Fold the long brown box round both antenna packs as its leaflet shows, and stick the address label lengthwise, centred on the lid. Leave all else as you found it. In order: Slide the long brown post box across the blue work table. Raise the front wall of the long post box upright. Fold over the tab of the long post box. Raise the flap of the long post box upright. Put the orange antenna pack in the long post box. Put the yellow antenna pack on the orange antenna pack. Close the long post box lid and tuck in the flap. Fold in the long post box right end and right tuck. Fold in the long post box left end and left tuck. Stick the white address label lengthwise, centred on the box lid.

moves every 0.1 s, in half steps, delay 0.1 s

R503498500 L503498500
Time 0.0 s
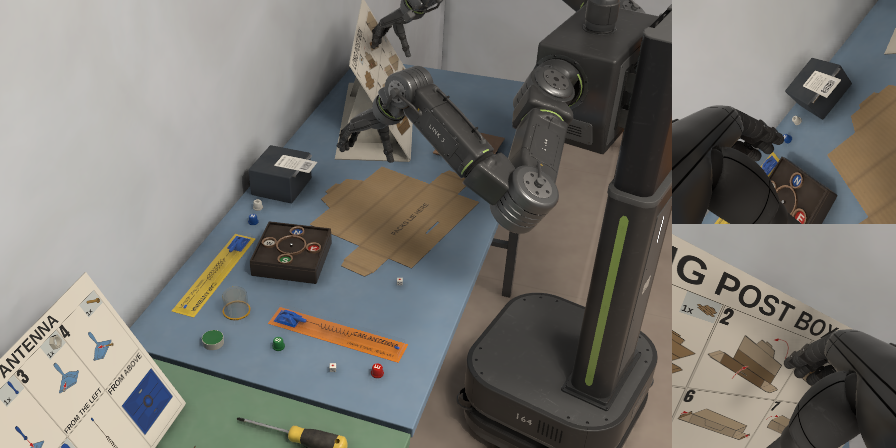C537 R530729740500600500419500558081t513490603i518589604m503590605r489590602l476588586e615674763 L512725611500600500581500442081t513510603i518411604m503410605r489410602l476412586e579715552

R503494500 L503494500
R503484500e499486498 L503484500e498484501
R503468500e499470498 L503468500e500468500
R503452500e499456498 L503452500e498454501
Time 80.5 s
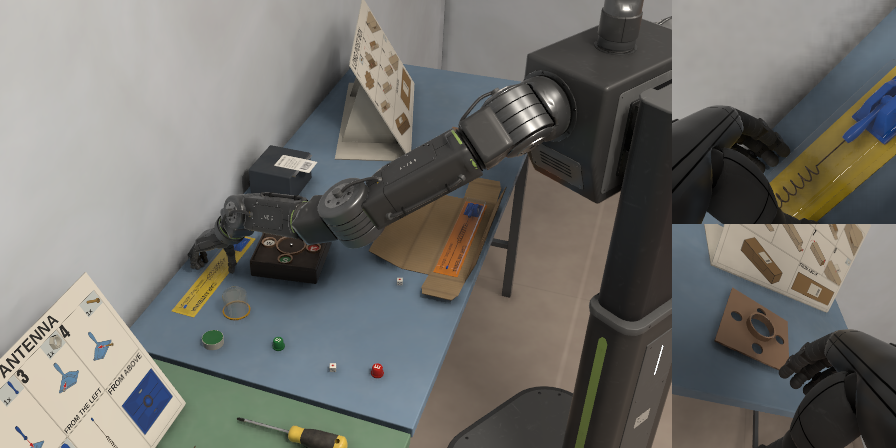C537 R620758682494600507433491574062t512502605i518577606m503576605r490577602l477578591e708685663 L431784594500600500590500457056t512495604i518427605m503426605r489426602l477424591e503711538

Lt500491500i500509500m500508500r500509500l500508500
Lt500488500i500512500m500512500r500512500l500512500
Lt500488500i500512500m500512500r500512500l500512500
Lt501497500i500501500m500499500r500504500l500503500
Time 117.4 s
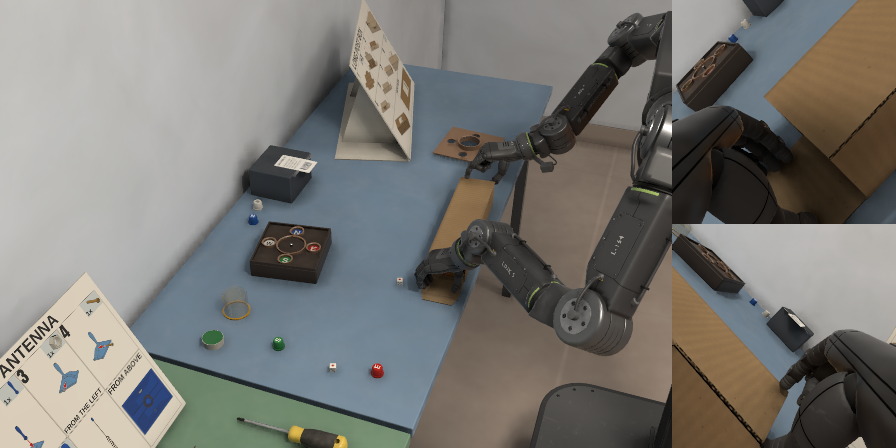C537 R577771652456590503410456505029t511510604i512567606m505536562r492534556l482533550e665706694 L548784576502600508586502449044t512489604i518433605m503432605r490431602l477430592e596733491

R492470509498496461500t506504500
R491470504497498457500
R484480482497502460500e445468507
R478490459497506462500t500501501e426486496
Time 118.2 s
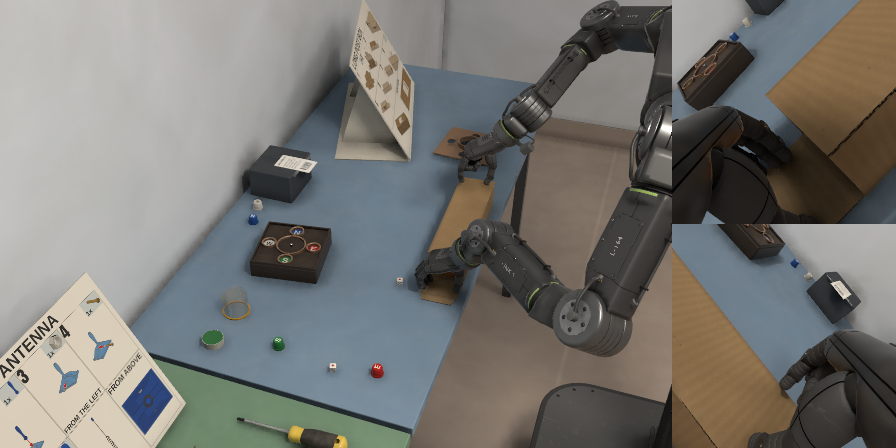C537 R572767645495600501400495509028t514512605i512567606m505536562r492534556l482533550e649699695 L548783575503600508587502450050t512492605i518432605m504427606r490431602l477430592e597732490

R501518494500500493500 L487438467492476509500t500499500m500502499e493488488
L484434459490470513500m500504499
L485448467490476510500m500505499
hold
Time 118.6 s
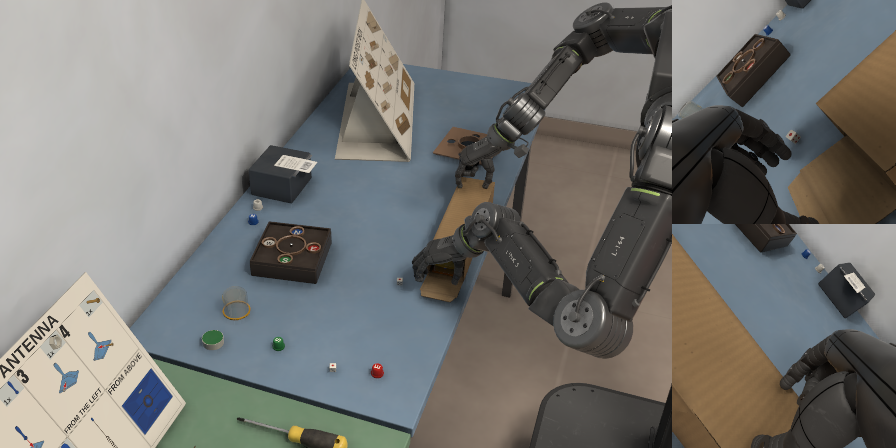C537 R572769644501600500400501509027t512512604i512568606m505536562r492534556l482533550e644699693 L546773569496600504593505463051t512492605i518430605m504427605r490429602l477427592e596731488

hold
Rt501498501
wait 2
Rt501498500
Ri501501500
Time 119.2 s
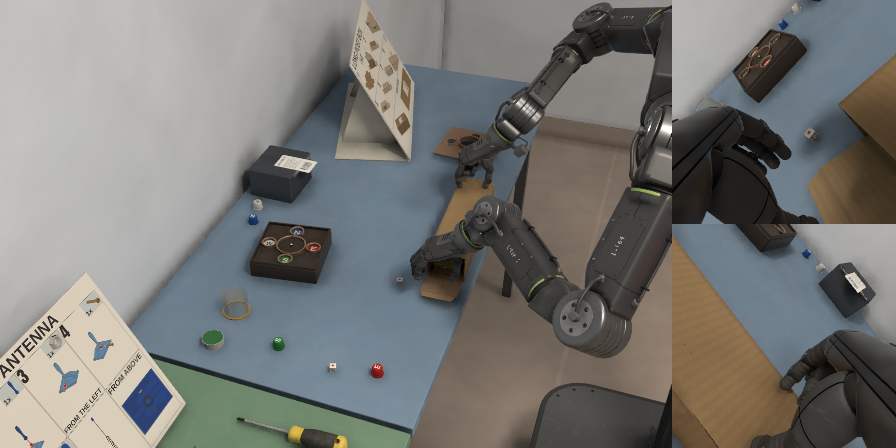C537 R572769644501600500400501509028t512512605i512567605m505536562r492534556l482533550e644699693 L544770568495600502594505466050t512492605i518430605m504429605r490429602l477427592e596730488

L501500502
hold
Rt501498500
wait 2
Ri500501500 Li500499500
Rt501498501 Lt500503501i499495501m500507498r500503499
Lt500510501i497489501m500522487r500519493l502511500
Lt500515499i496486499m501530472r501532477l504530492
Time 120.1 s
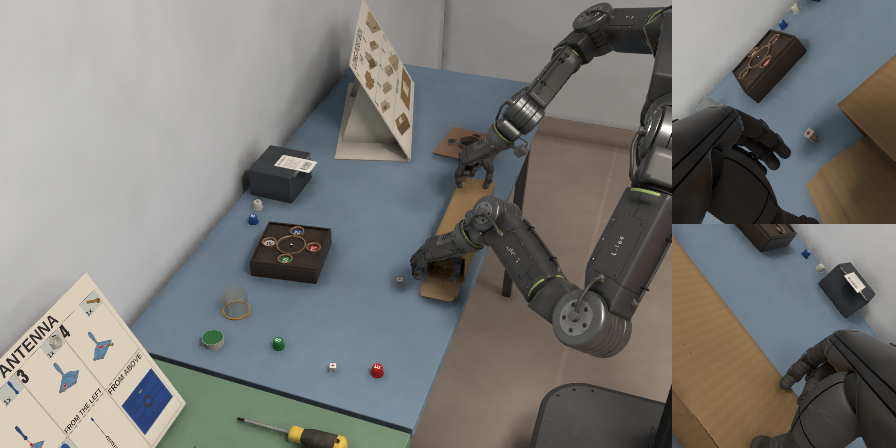C537 R572769644501600500400501509028t512511604i513567605m505536562r492534556l482533550e644699693 L544771568495600502594505466051t512494605i517426606m504433604r490431602l477428592e596731488

Lt500515498i496487498m502526463r502532460l505539472
Lm502513471r502519465l504528460
Lm501504485r501505477l502511470
Rt502497500 Lm500500494l500499485
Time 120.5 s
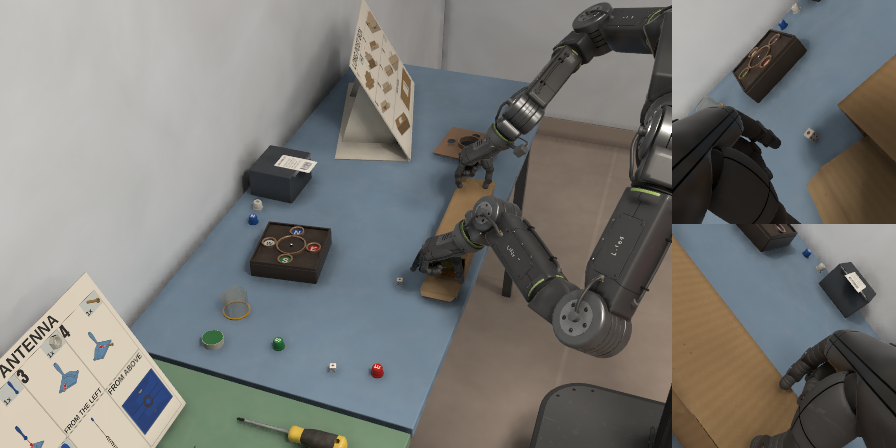C537 R572769644501600500400501509028t512511605i513567605m505536562r492534556l482533550e644699693 L544771568495600502594505466060t512510603i513412604m505463566r492467562l482469560e596731488

Lm500500498
Lr500500498l500499497
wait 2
L501494494511488494500t501495501i500504501
Ri500502500 L500490490520478490500t501493501i500507501
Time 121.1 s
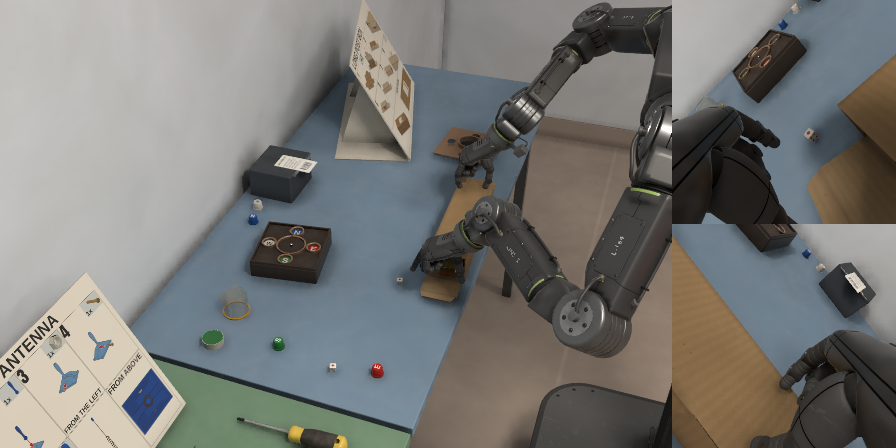C537 R572769644501600500400501509028t512511604i513567605m505536562r492534556l482533550e644699693 L544771568495600502594505466061t512511603i513411604m505463562r492467556l482467551e596731488

L499486486527470487500t500491501i500509501
L499486486529468485500t500494501i500506501
L499486486531468484500t500482501i500518501m500500498r500499498l500500498
Rt502497501 L500490487531468484500t500496500i500505500m499500500r500499500l501500500
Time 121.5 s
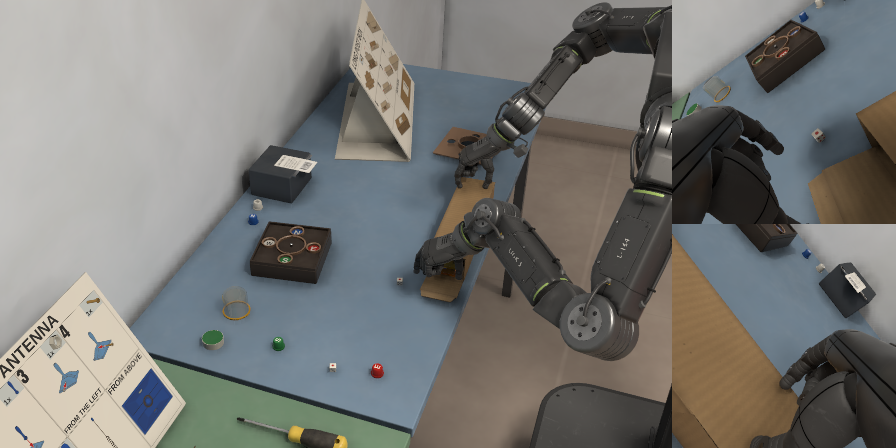C537 R572769644501600500400501509028t513511604i513567605m505536562r492534556l482533550e644699693 L544768567501599515598502481047t513502604i513420605m505463562r492467556l482467550e599731486

L500494487531468484500t500493499i500507499
L502500489527468487500t500500499m500500501r500500501l500500501
L502526489520476490500t500498500i500504500
L501548492512486493500t500496500
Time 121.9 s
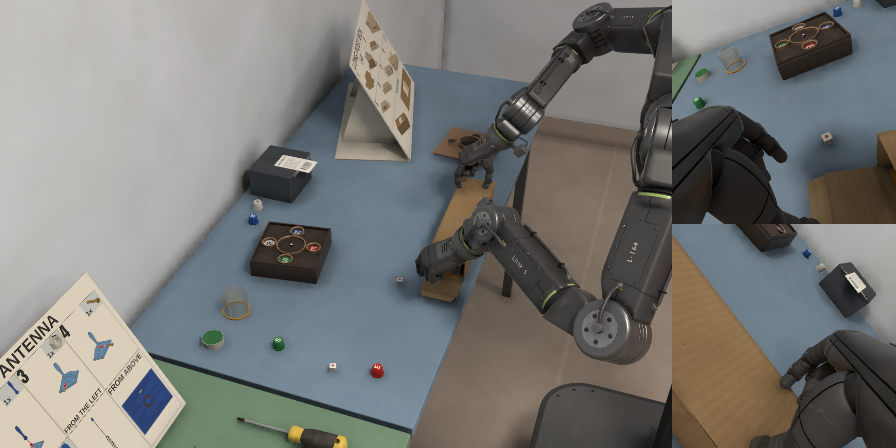C537 R572769644501600500400501509029t513511605i513569605m505536562r492534556l482533550e644699693 L544767565505594534600494501033t513493604i513430605m505463562r492466556l483467550e603732484

L502546496t500493500i500508500r500500499l500500499
Lt500499500i500501500r500501500l501500500
Ri500500501 Lt500499500i500499500
Rt502497500
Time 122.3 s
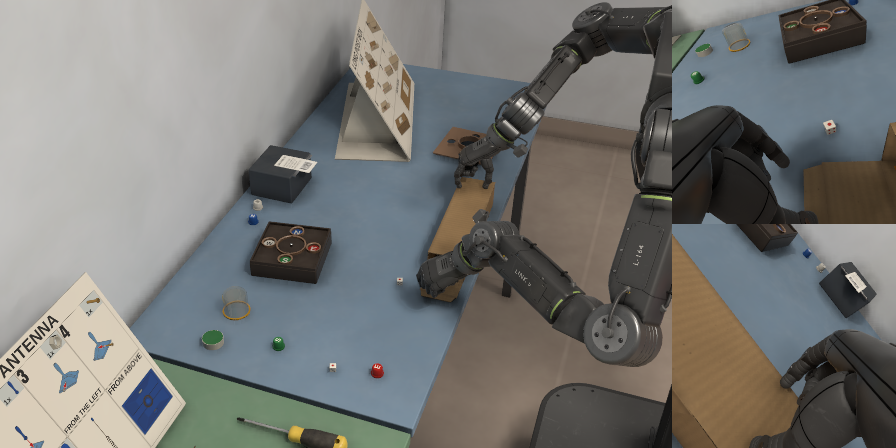C537 R572769644501600500400501509029t513511605i513569605m505536562r492534556l482533550e644699693 L544774564506592540599491506026t513488605i513435605m505463562r492466555l482467550e607733484

Ri500499500
L500502500500498500500r500499500
L500516500504494492500
L501534502508488484500
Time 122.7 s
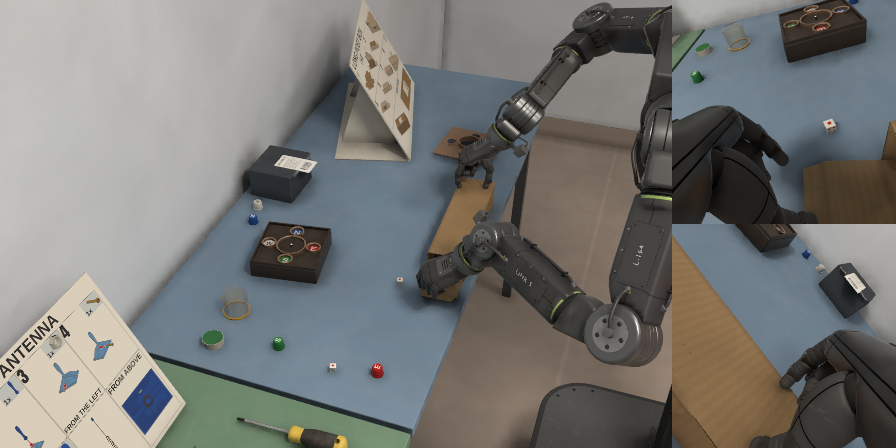C537 R572769644501600500400501509029t513511605i513568605m505536562r492534556l482533550e644699693 L545774564506592540599491506028t513489605i513433605m505463562r492467556l483467550e607733485

L502546503510484477500e501512517
L501546504510482477500e499512521
L503532510507486482500
Ri500498500 L507514515
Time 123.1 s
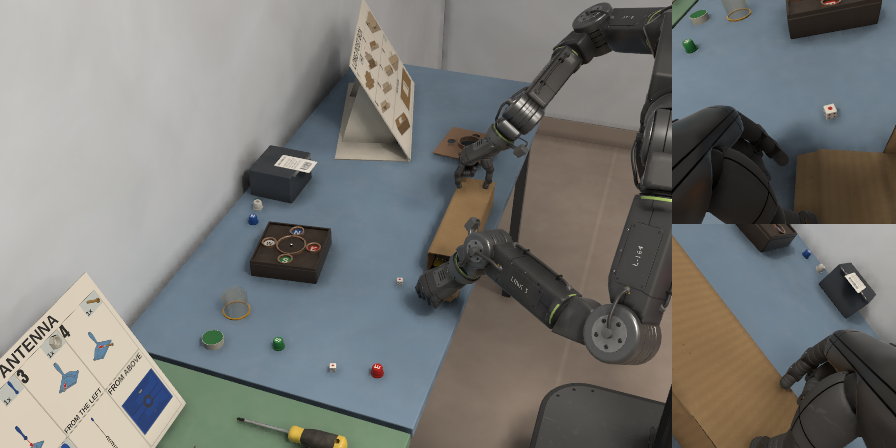C537 R572769644501600500400501509029t513511604i513568605m505536562r492534556l482533550e644699693 L545781565512588545597479514028t513489605i513433605m505463562r492466556l483467550e608735487

L511496517501498504500
Ri499498500 L509484516502500516500
L510478513503500523500
Rt502498500 L508476511502500526500
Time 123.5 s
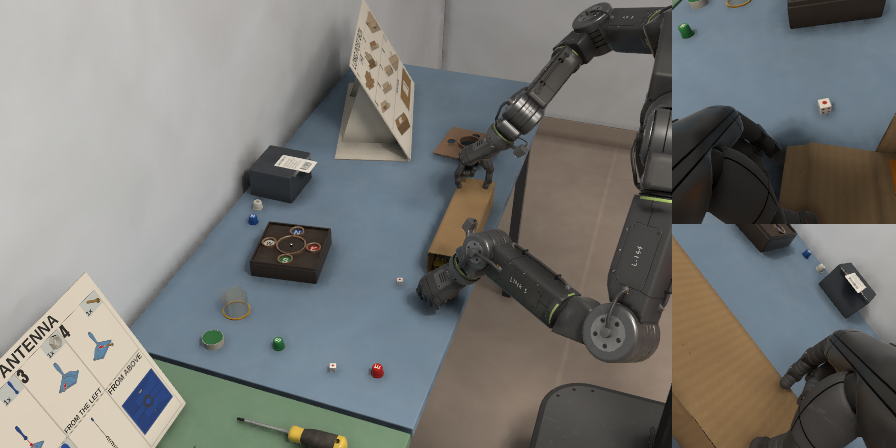C537 R572769644501600500400501509029t513510604i513568605m505536562r492534556l482533550e644699693 L546782567511587547596479517028t513489605i513432605m505463562r492466556l483467550e609737489

L508474511502500526500
Rt502499500 L508476511502500529500
L510480513500500533500
Rt502499501 L512486516496500538500
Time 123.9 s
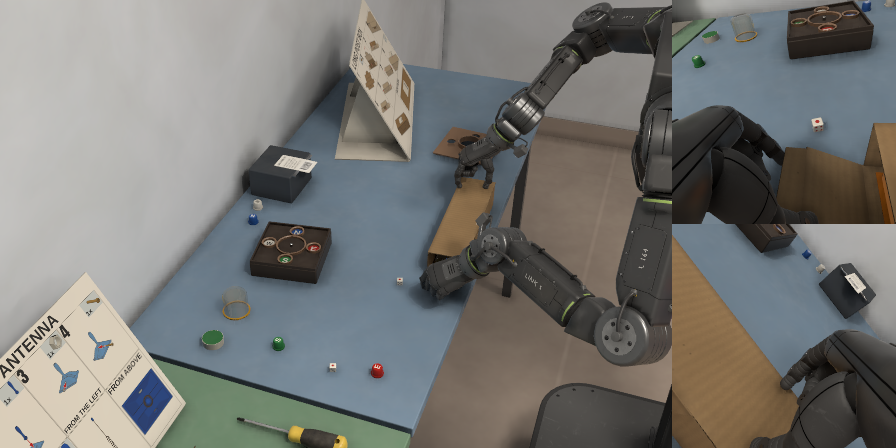C537 R572769644501600500400501508029t512510604i512568605m505536562r492534556l482533550e644699693 L546777569498588548598494516028t513489605i513432605m505463562r492466556l483467550e614738489

Ri501499500 L513490517493498540500
L515490519492498542500e547518522
L513492517489502536500e536514518
L511496514486506531500
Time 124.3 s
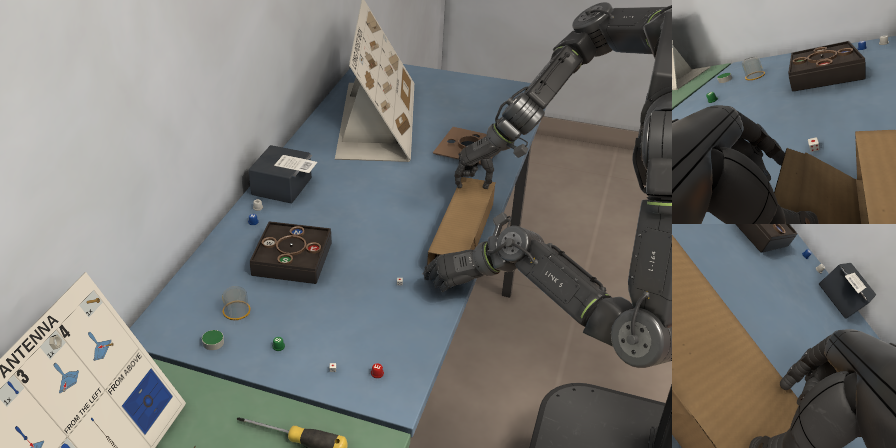C537 R572769644501600500400501509029t513511605i512568605m505536562r492534556l482533550e644699693 L547775571480587546598514517028t513489605i513432605m505463562r492466556l483467550e622741492

L508500511483510528500
L508502511481510525500
L508504514477512520500t498500500i501502500
Rt501499500 L508506517475514514500t497501500i501503500
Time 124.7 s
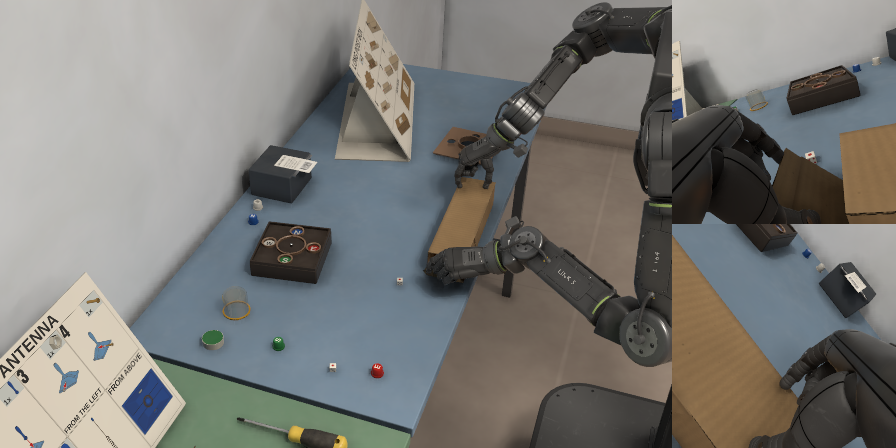C537 R572769644501600500400501509029t513511605i513568605m505536562r492534556l482533550e644699693 L549774574464585538593535510029t515489605i512431605m505463562r492466556l483467550e626743494

L502508516480514500500t496501500
L500510513486512488500t498497500i501504500
L499508508493508485500t499492499i501508499m500500498r500500498l500500498
Rt501500500 Lt500490499i501510499m500500497
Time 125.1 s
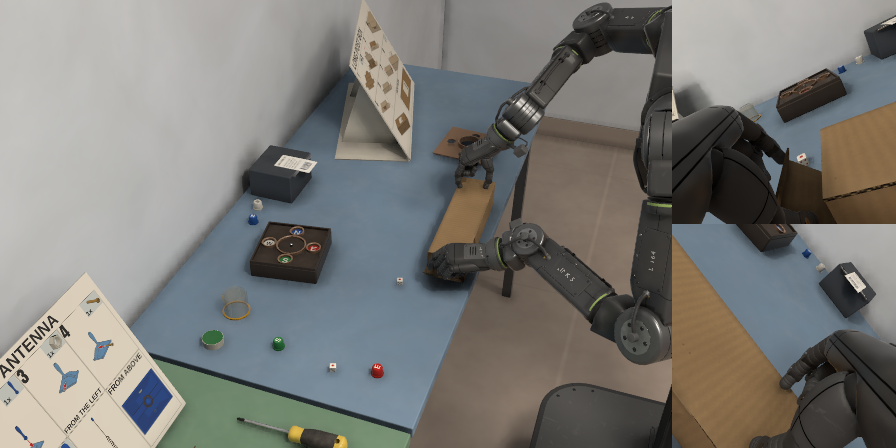C537 R572769644501600500400501509029t513511604i513568605m505536562r492534556l482533550e644699693 L549775576464588530592539498028t512488605i512431605m505463562r492466556l483467550e623743496

Lt500503500i501500500m500500501r500501500l499500500
Lt500507500m500500502r500500501l500500501
Ri500499501 Lt500508500
L502500499501502502500t500504500
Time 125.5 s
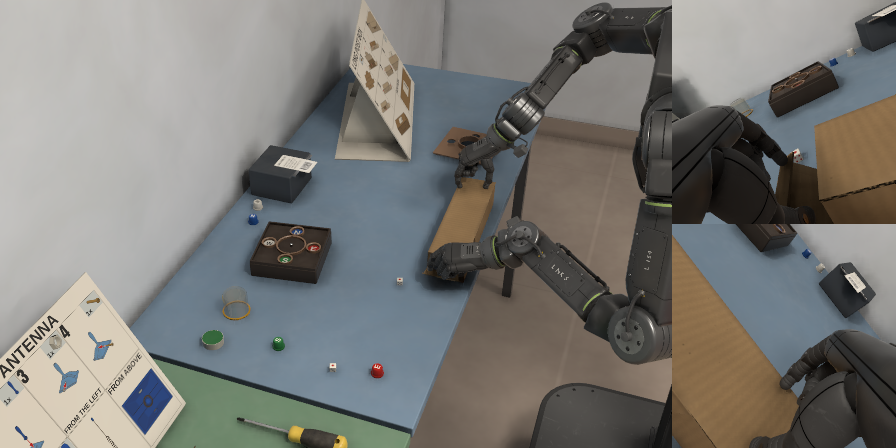C537 R572769644501600500400501509029t513510604i513567605m505536562r492534556l482533550e644699693 L549776576468590530594535497024t513485604i512433605m505463561r492467555l482467549e621743496

L510498490508510507500t500501500
L524498482517518515500t500499500
L533496475523524520500i500502500
Rt501501501 L537496472524526522500e550472447
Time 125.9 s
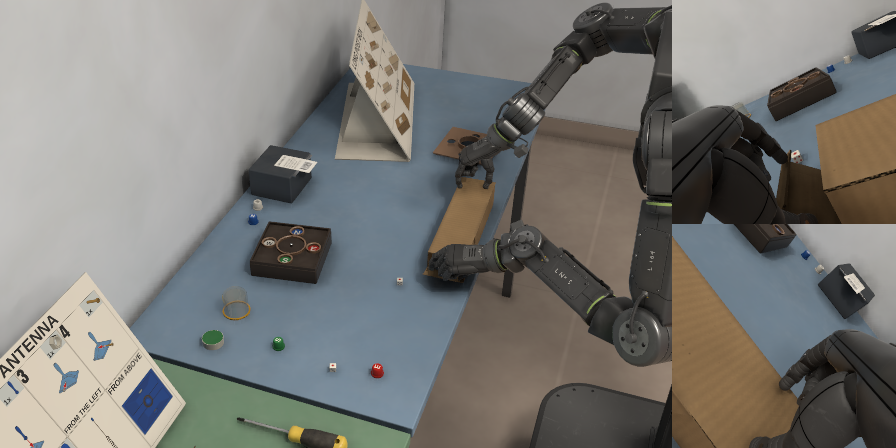C537 R572769644500600500400500509029t513510604i512567606m505536562r492534556l482533550e644699693 L550776576467588533593537494031t513490604i513431605m505463562r492466555l482467550e623741492

L524506469523514517500e555482470
Ri500500499 L507518467520502510500e560496497
L495526464521490504500e570508522
L491526464518486501500
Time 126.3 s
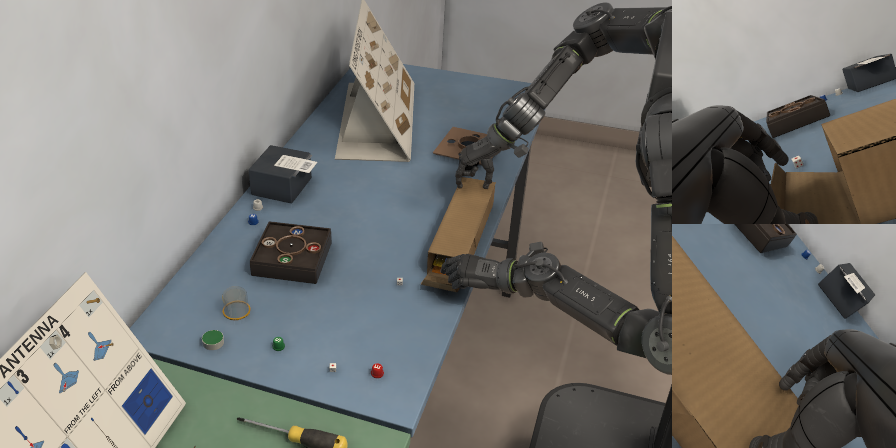C537 R572769644501600500400501509029t513511605i512567606m505536562r492534556l482533550e644699693 L555776571461577550587549491029t513489604i513433605m505463563r492466555l482467550e633738486

Rt501501500 L483520478510488500500
Ri500501500 L475512497500492497500
R503512500 L466504508494496495500
Rt501500500 L467502513491498494500
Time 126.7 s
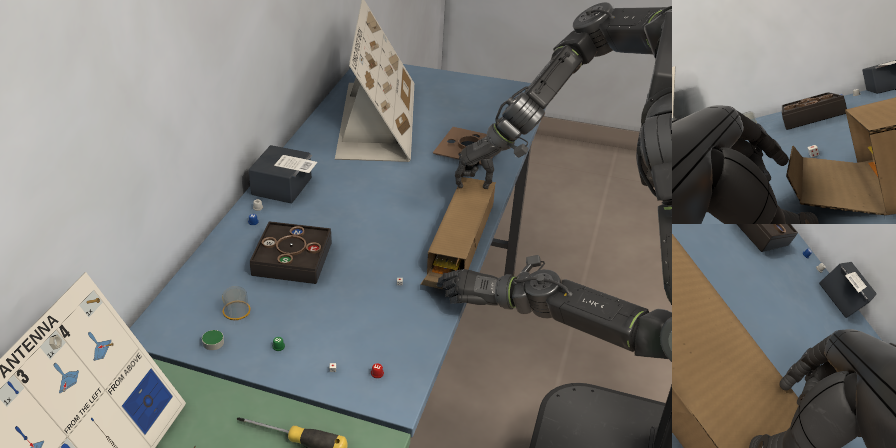C537 R572769644501600500400501509028t513512605i512567605m505536562r492534556l482533550e644699693 L552780567458574553587549500029t513489604i513433605m505463563r492466555l482467550e639740490

L478492514490502500500
L493484518489506508500
L503476520488510514500
L506476521487512515500
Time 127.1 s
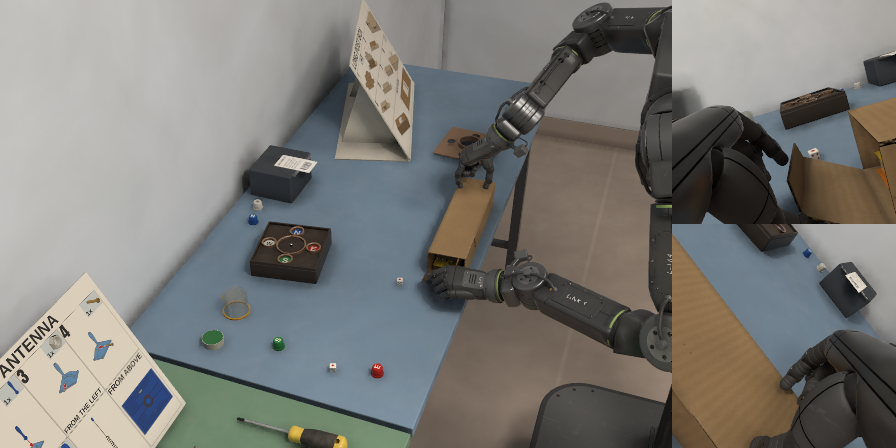C537 R572769644501600500400501509028t512511604i512567605m505536562r492534556l482533550e644699693 L548779569458577549587549497029t512489604i513433605m505463563r492466555l482467550e631740489

L506478521487520515500
Ri500501501 L507480522487530515500
L507480522487536513500t501499501
Ri501501501 L507482522486538511500
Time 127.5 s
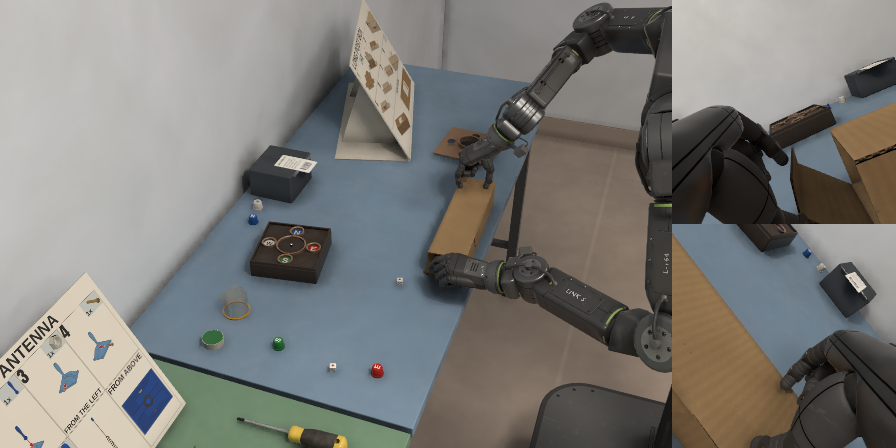C537 R572769644501600500400501509028t513511604i512567605m505536562r492534556l482533550e644699693 L549775572456577547582555486029t512490604i513433605m505463563r492466555l482467550e628739487

L505486519484534505500
Ri501502500 L502492516480530497500t501498500
L501498514478526491500
L498500511477524490500t500500499
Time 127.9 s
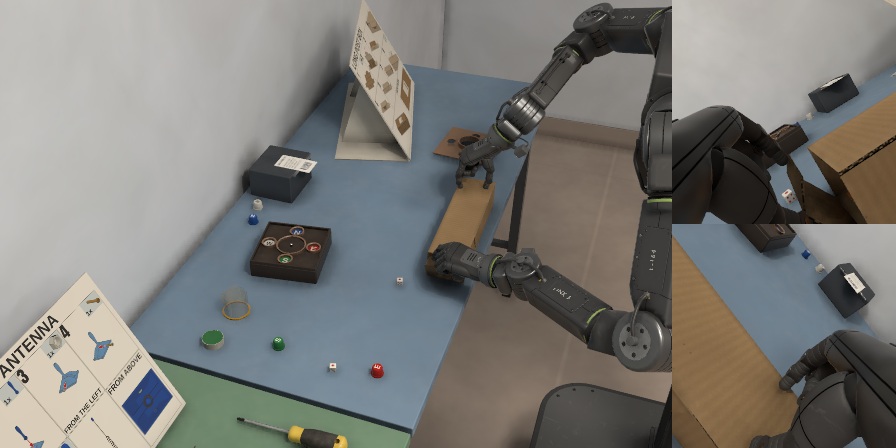C537 R572769644500600500400500509028t513511604i513567606m505536562r492534556l482533550e644699693 L550773576463580548573557462028t513489605i513433605m505463563r492466555l482467550e616734481

Rt501500500 L499502508477518487500
L498502507479512486500t500501500
L498502507479508486500
Ri500503500 L499502508479504486500
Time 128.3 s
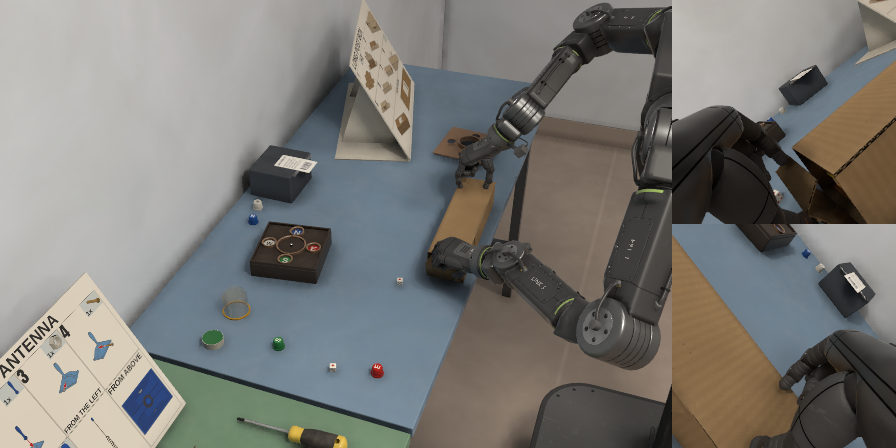C537 R572769644501600500400501509028t513511604i513567605m505536562r492534556l482533550e644699693 L550773578473587541571547448028t513489604i513433605m505463563r492466555l482467550e601726479

L500500510478492484500i500499501e452486519
L500498510479480486500
Rt501500501 L501494512484472492500
L504492512490474503500t501499500
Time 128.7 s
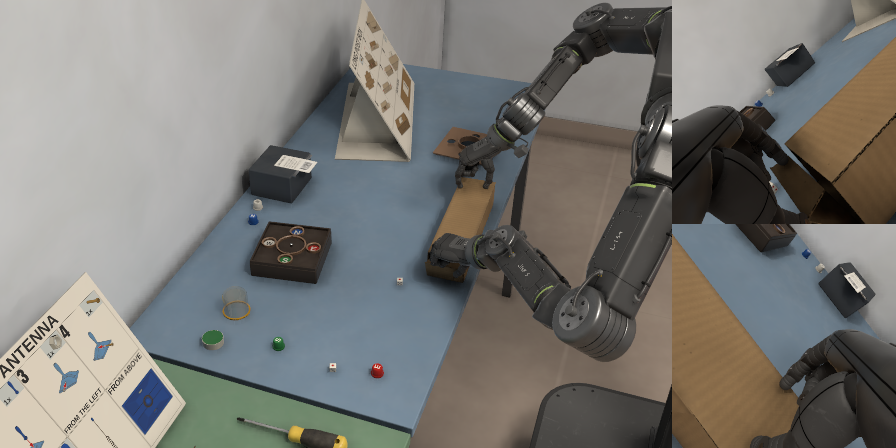C537 R572769644501600500400501509028t513511604i513567605m505536562r492534556l482533550e644699693 L550774579481594528577532444030t512490605i513432606m505463563r492466555l482467550e593724482

L507492510497480512500
L509492508503488520500t502498500i499502499
L509494506508494524500
L509494506508496524500t502498500
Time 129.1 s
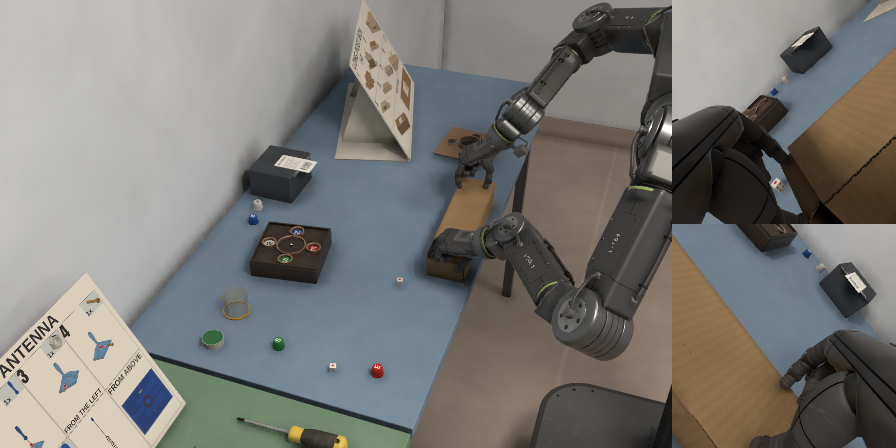C537 R572769644501600500400501509029t512511605i513568605m505536562r492534556l482533550e644699693 L550772580473594522581534453030t512490605i513431606m505463563r492466555l482467550e595729486

L508496511503504518500
L507496515500510510500
L506498518496516505500
L506498518495516504500
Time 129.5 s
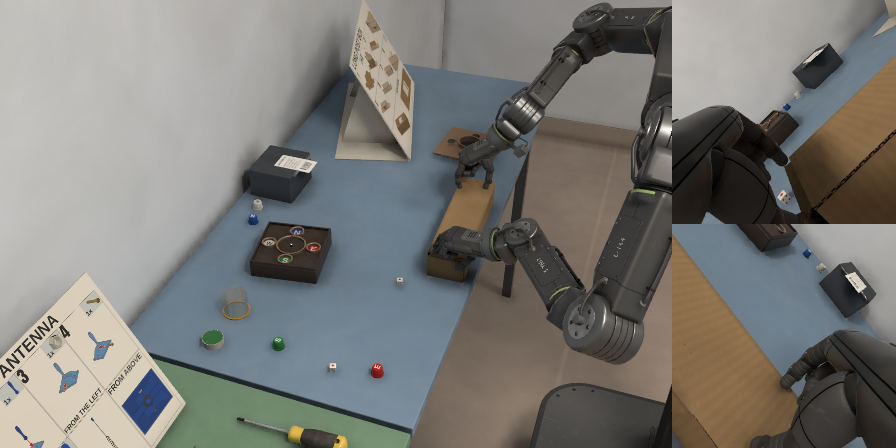C537 R572769644501600500400501509029t512511605i513568605m505536562r492534556l482533550e644699693 L551771581463590525577544454028t511489604i512433605m505463563r492466555l482467550e599731486

Rt502500500i500501500 L504498515497512502500t504498500
hold
Lt505497500
Ri501500500 L502500503
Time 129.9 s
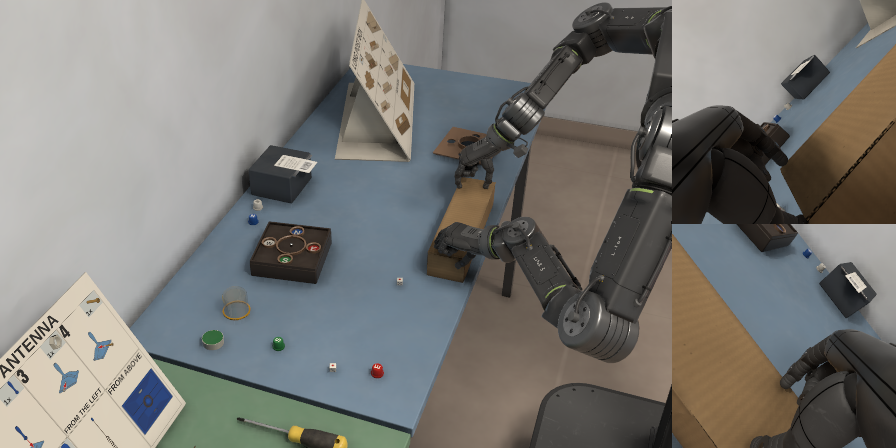C537 R572769644501600500400501509029t512511605i513568605m505536562r492534556l482533550e644699693 L552771584464589526572545447030t510491604i512433605m505463563r492466555l482467550e597730486

Lt506496500
L500498500
L493490485t507495500
R504508502i500499500 L486478465t504495500i500502500e486466468
R501490502 L474462439496500491500t501495500i501504500
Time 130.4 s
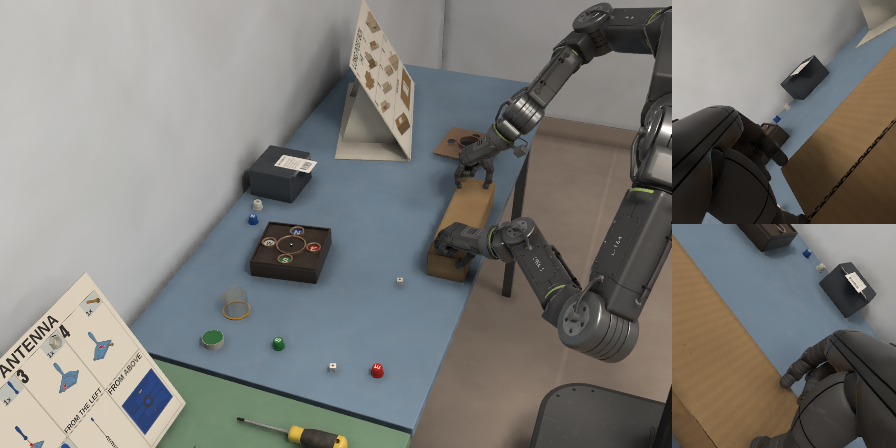C537 R572769644501600500400501509029t512511604i513568605m505536562r492534556l482533550e644699693 L551771583464589526572545446029t513490604i512433605m505463563r492466555l482467550e597730486

R500468503t501502500i499498500 L460450418488500484500t498489499i501512499m500500498r500500498l500500499
R506452518502502506500t500508499i500492499m500500499r500500499l501500499 L453442405483500478500t500479495i503522495m500500497l500500498
R519450538502502509500t500516498i501484498m500500497r500500497l501500498 L451440399481500475500t499498500i500502500m500500501r500500501l500500501
R536454571502502516500t499501500i500499500m500501500r499500500l501500500 L450438398481500475500t499499500i500500501m500500501r500500501l500500501
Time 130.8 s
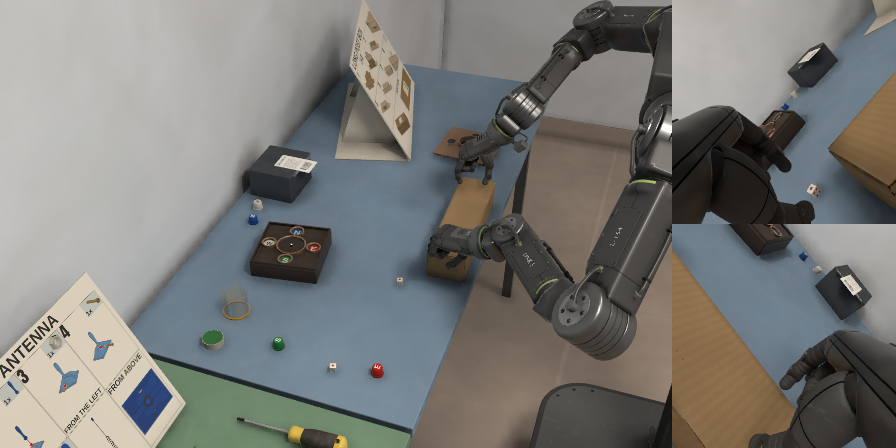C537 R572765645500600500400500509025t514513604i513566605m505536562r492534555l482533550e645697694 L545763571471593522575536444011t514478603i513445604m505463561r492466554l482467549e591716475

R548456596502502519500t499504500i500496500m500500501r500500501 L453440402481500475500t498510503i498490503m500500502
R555456612501502522500t499496501i499503501l500500501 L466456433487498483500t499505501
R555458609501502522500 L485476467
R538472577502502516500
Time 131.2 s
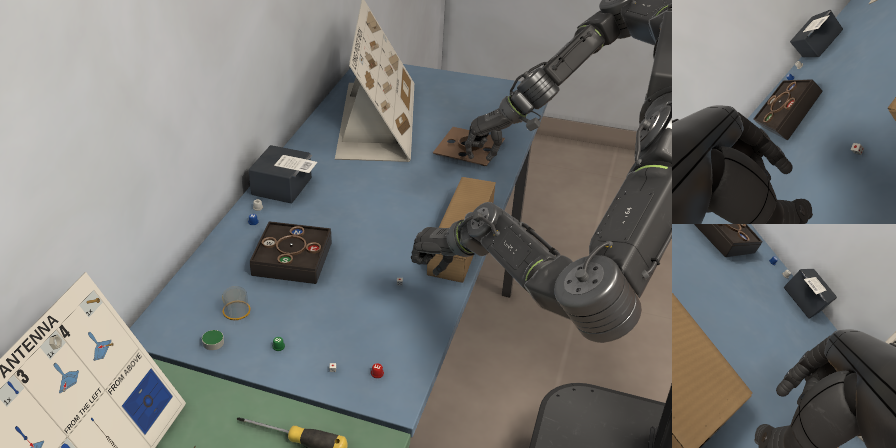C537 R578757659490600501401490510016t513520604i513559605m505537562r492534555l482533550e663690700 L538754554485598511579519441016t513480605i513441606m505463562r492466555l482467550e588697466

R521486537i500501500
hold
hold
hold
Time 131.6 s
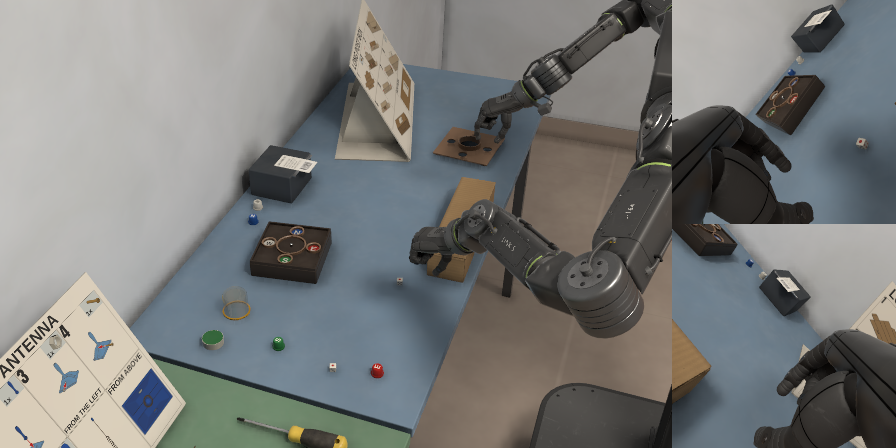C537 R583753669483599502402483511018t512518605i513561605m505537562r492534555l482533550e674685700 L537753553486598510579518442017t512482604i512440606m505463562r492466555l482467550e588696466

R503500500
hold
L503500498
hold
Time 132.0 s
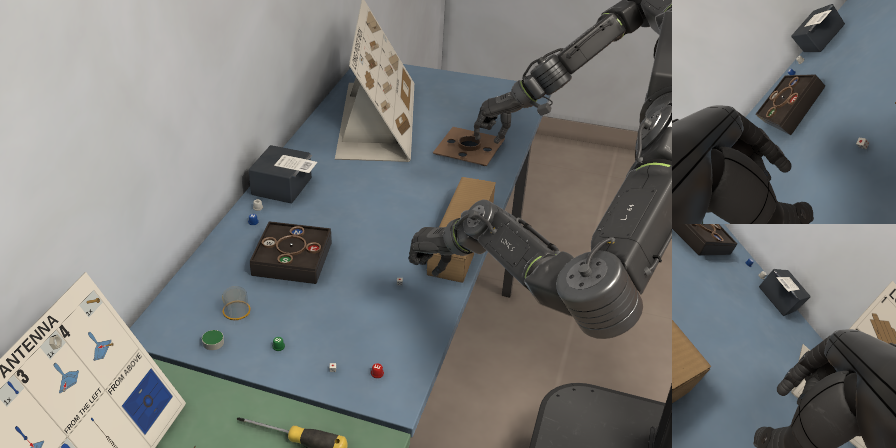C537 R583753669483599502402483511018t512518605i513561605m505537562r492534555l482533550e674685700 L537753553486598510579518442017t512482604i512440606m505463562r492466555l482467550e588696466

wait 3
Rt500497500i500504501m500500503r500500501
Rt500489501i500513501m499501516r500498510l501498505
Rt500479500i501522500m498519535r499506531l500500522
Rt500476499i504522499m498546539r497538545l497520538 L502498499
